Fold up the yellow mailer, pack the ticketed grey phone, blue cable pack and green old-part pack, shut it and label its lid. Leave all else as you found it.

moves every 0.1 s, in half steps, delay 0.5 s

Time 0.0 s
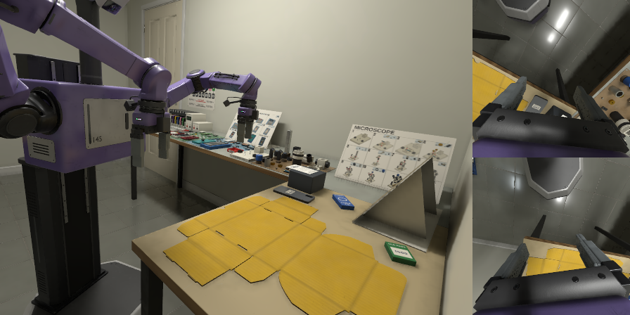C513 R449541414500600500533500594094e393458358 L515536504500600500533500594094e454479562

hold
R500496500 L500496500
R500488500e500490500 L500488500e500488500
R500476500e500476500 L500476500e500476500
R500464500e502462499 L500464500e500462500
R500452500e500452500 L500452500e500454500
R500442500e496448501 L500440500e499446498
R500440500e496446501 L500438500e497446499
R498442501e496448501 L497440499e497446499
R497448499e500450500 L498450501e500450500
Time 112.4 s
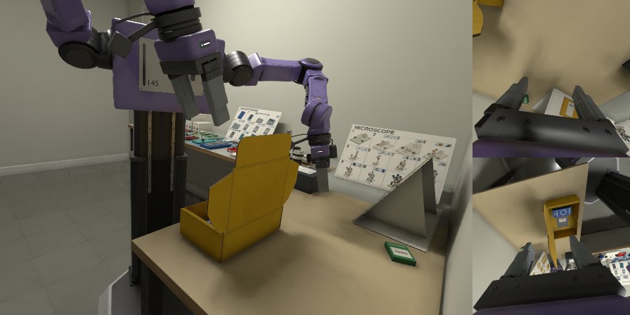C513 R491503360529591530428500569070e405425381 L577553430525597491533500595088e572462510

L577528410e487536400
L579538413e482550404
L574548424e478564412
L568550436e476572424
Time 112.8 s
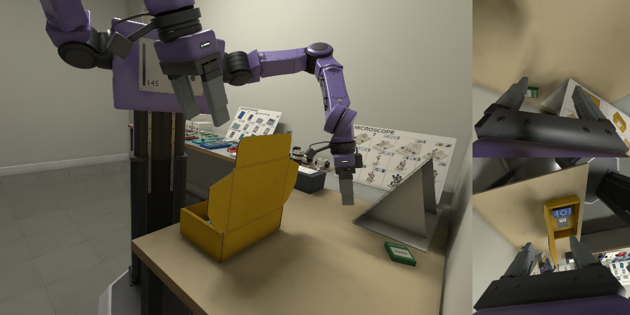C513 R491503360529591530428500569070e405425381 L590555414525597492533499595088e572453488

L554542455
L538528471
L520514486
hold
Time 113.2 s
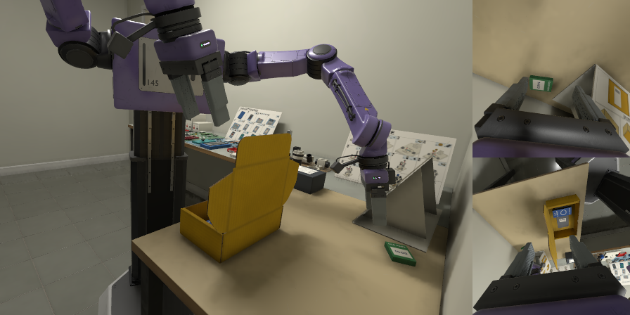C513 R491503360529591530428500569070e405425381 L603561398524597492533500595088e570458471

hold
hold
hold
hold
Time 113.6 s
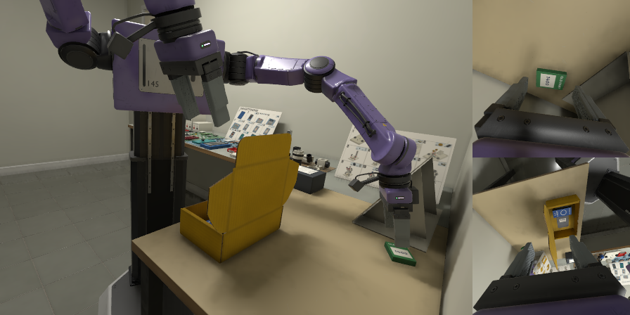C513 R491503360529591530428500569070e405425381 L611568390524597492533500594088e566469459

L503500501
hold
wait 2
L508510497500496500500
L515522494502494499500
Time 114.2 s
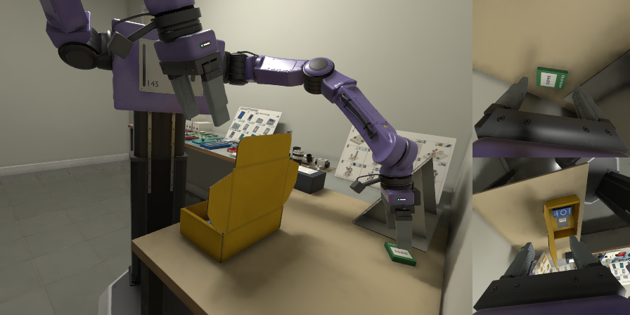C513 R491503360529591530428500569070e405425381 L612568390525597491533500594088e566471458

L519540493502492499500
L514550493500494500500
L509548497500496500500
L504536499
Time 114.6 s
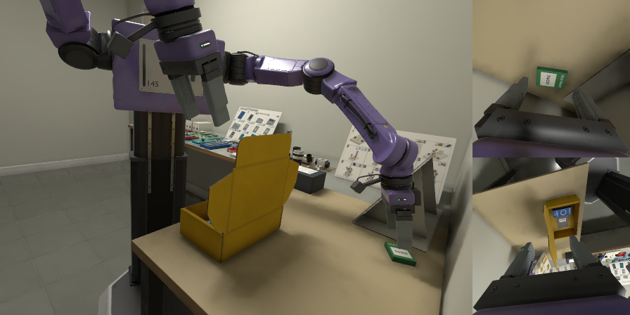C513 R491503360529591530428500569070e405425381 L612568390525597491533500594088e566471458

L500520500
hold
hold
hold
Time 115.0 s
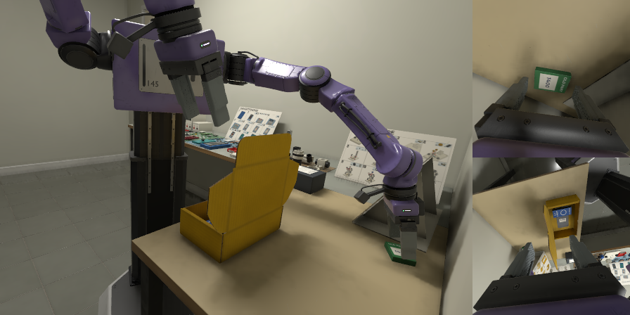C513 R491503360529591530428500569070e405425381 L615575389525597493529500596088e563477454

hold
L501500502500500500460
L501498502500500500460
L500498500500500500460
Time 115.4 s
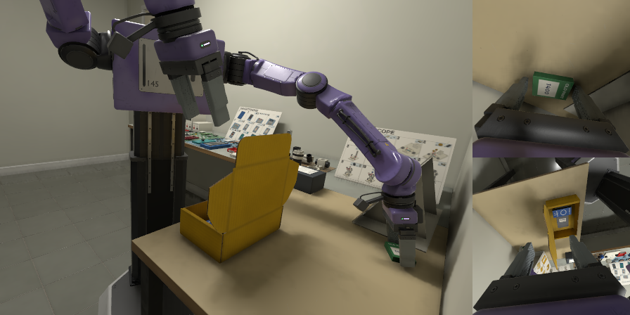C513 R491503360529591530428500569070e405425381 L615579389525597493528500596088e561482452

L500498500500500500490
L500498500500500500490
L498484501500500500490
L494464500
L481440505
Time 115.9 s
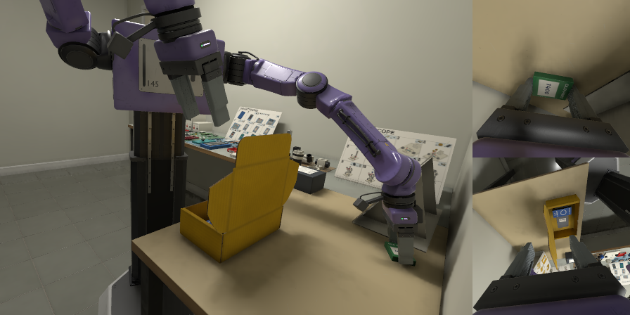C513 R491503360529591530428500569070e405425381 L615579389525597493528500596068e561482452

L466428512e532418539
L465434515e529432545
L471452515e518452532
L484476508
hold
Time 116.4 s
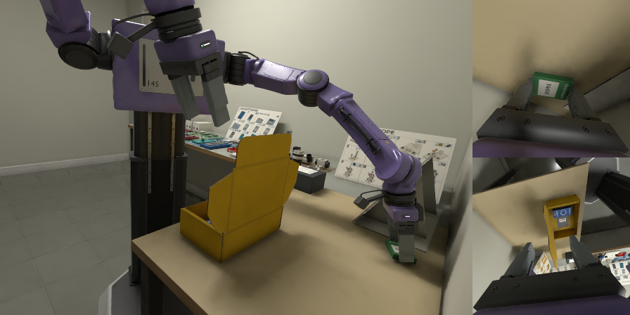C513 R491503360529591531428500569070e405425381 L615576389525597493528500596067e562480453

hold
hold
hold
hold
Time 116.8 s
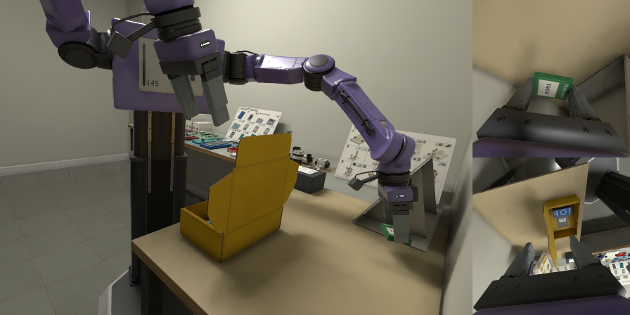C513 R491503360529591531428500569070e405425381 L610565391525596493528500596067e567468459

hold
hold
L497500499
hold
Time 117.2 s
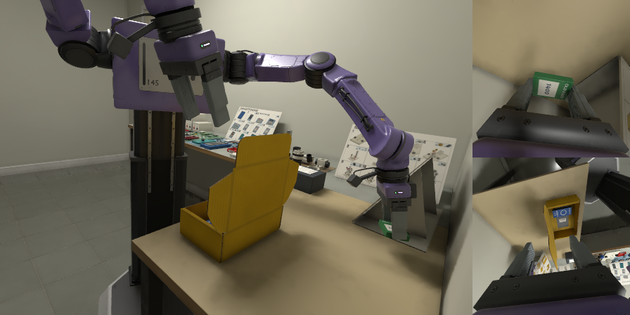C513 R491503360529591531428500569070e405425381 L609564391525597493528500596067e567466460

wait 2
L487494516500504500500
L469486533500510500500
L446476561500516500500
L425470581500522500500e528446598
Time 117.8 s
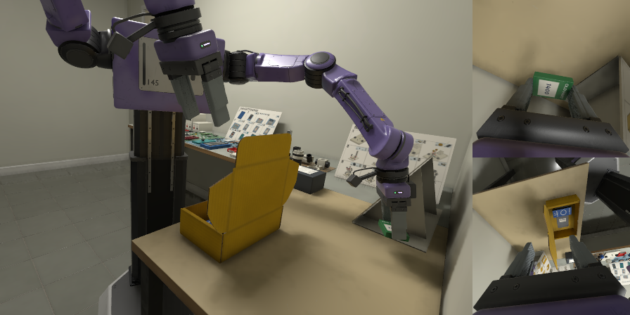C513 R491503360529591530428500569070e405425381 L609564391525597493528500596067e567466460

L415472598501524502500e527456618
L413476605501524502500e522474628
L415480606501522502500e514490631
L418484607503520501500e508514636
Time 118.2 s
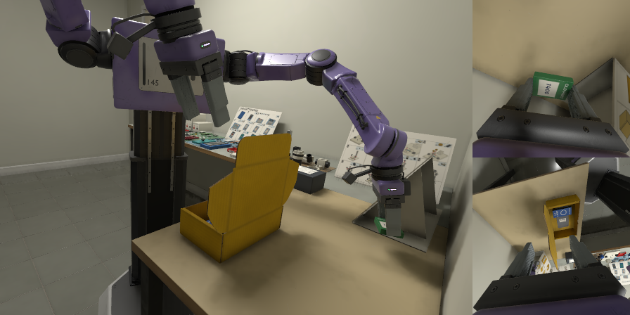C513 R491503359529591531428500569070e405425381 L606563394525596492532500595067e568463462

L422486606503520501500
L426488600503518501500
L439490578500514500500
L456494553500510500500
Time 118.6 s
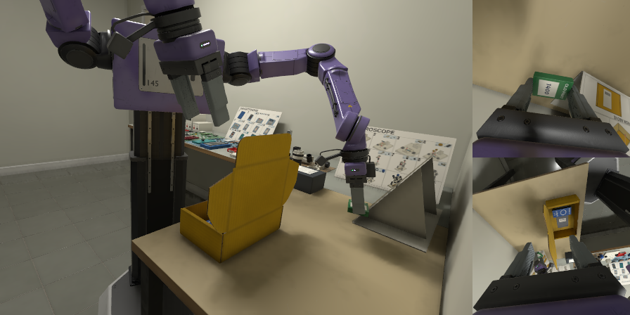C513 R491503360529591531428500569070e405425381 L592558410524596488545500590067e572455481

L476498526
hold
hold
hold
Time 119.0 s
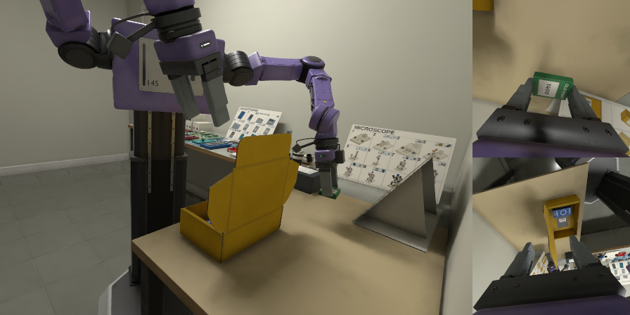C513 R491503360529591531428500569070e405425381 L579556428522597486555500584067e572461507

hold
L501498502
hold
R499500498 L499500498
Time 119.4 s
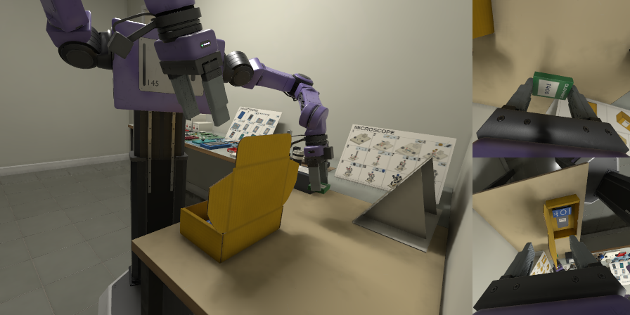C513 R491503360529591530428500569070e405425381 L574555433521597485557500582067e567476521

R499500496 L499500496 B499500502
R498500494 L500500494500502500500 B499500504
R498500494500502500500 L499500492 B498500506
R495500493 L500500489500502500500 B497500508
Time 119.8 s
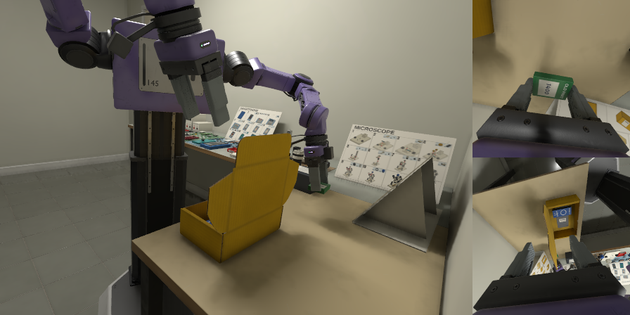C513 R491503360529591530428500569070e405425381 L574555433521597485557500582067e568476521

R494500489 L500500483500502500500 B496500510
R491500486500502500500 L501498478 B495500513
R489500483500504500500 L500498472500504500500e516440445 B495500514
R486500480500506500500 L498500465500506500500e514446439 B494500516
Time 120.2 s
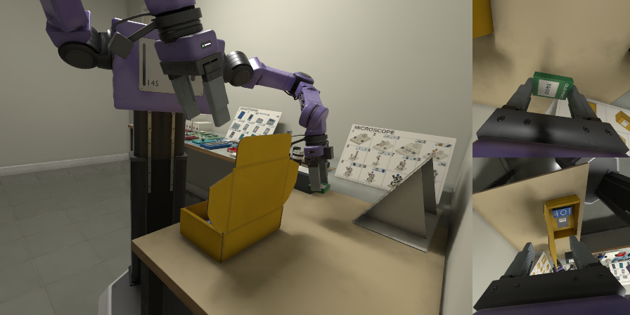C513 R491503360529591531428500569070e406425381 L574555433521597485557500582067e568475521

R483498477500506500500 L497500458500506500500 B494500517
R480498473500506500500 L496500455500508500500 B493500519
R476500470500508500500 L496498450498508501500 B492500520
R474500469500508500500 L495498446498508501500 B492500522
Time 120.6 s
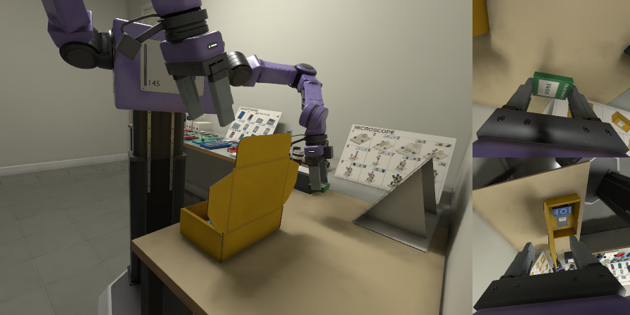C513 R493503361528591531426500568070e407425381 L575555436522597486556500583067e569467519

R473500467500508500500 L496498442498508501500 B492500523
R470500466500508500500 L494498438500510500500 B491500524
R468500461500510500500 L495500434500510500500 B490500524
R466500459500512500500 L493498430500510500500 B490500525
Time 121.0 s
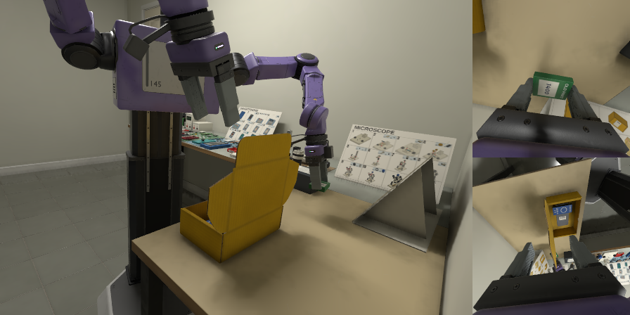C513 R495503362528591532426500567070e409426381 L576555438522597486555499584067e569457516

R464498460500512500500 L491498429498510501500 B491500526
R464500460500510500500 L493498428500512500500 B491500526
R466500459500510500500 L492500426500512500500 B490500526
R463500458500510500500 L494500426500512500500e497506435 B490500526
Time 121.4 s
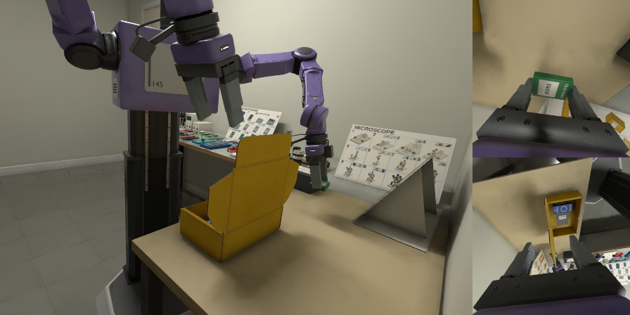C513 R496503362528591532425500566070e410426381 L577555440522597486554500584067e566452515

R461500459500512500500 L491498424498512501500 B490500527
R461498459500512500500 L492498426497512499500 B490500527
R461500459498512501500 L491498424497512499500 B490500526
R461500459498512501500 L491500424499512498500 B491500525
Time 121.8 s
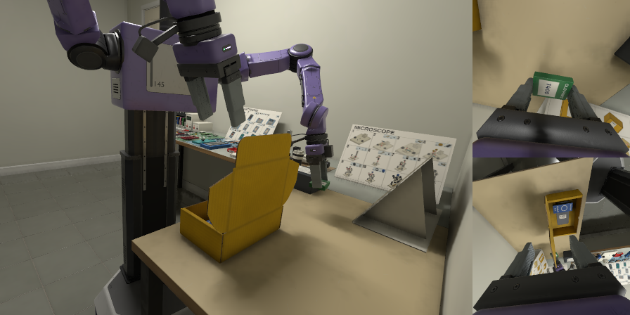C513 R497503363528590532425500566070e411426381 L577555440522597487553499585067e562450514

R461500459500512500500 L491500424500512500500 B491500524
R461500459501512502500 L492500426500512500500e493516445 B492500523
R462500461501510502500 L491498431500510500500e493518452 B492500521
R463500463500510500500 L490498433498510501500 B492500520
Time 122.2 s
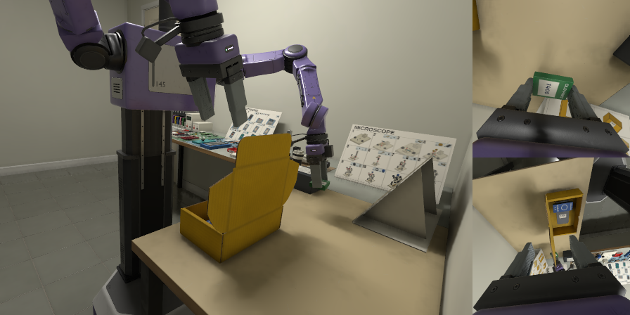C513 R498503363528590532424500565070e412426381 L577555441522597487553500585067e558451515

R466500466500510500500 L492500437498510501500 B492500519
R467500468500510500500 L491498441500510500500 B493500518
R468500471500508500500 L491498446499510498500 B494500516
R471500472500508500500 L491500448499508498500 B495500514
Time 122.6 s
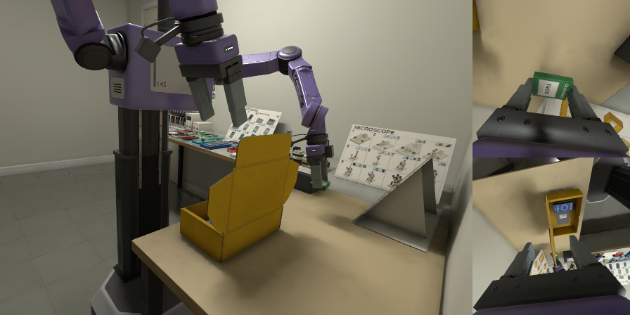C513 R498503363528591532425500566070e412426381 L577555440522597487554499584067e552453515

R471500474500508500500 L493500452500508500500 B496500512
R475500477 L493500458500506500500 B496500510
R476500481500506500500 L493500464500506500500 B497500508
R479500484 L491500471 B498500507
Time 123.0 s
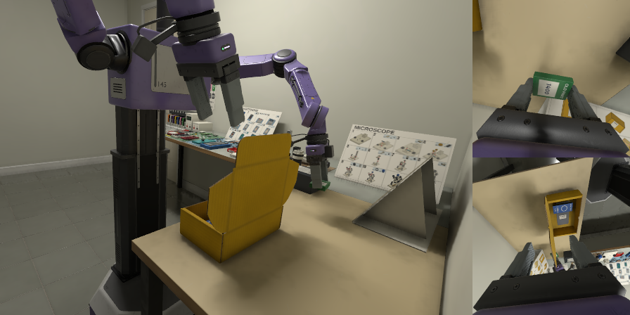C513 R497503362528591532425500567070e411426381 L577555439521597487554500584067e548456515

R483500487500504500500 L493498475500504500500 B499500504
R486500490 L495498481500504500500e498510488
R486500492500504500500 L494500485e500512494
R487500494 L496500489e499506496
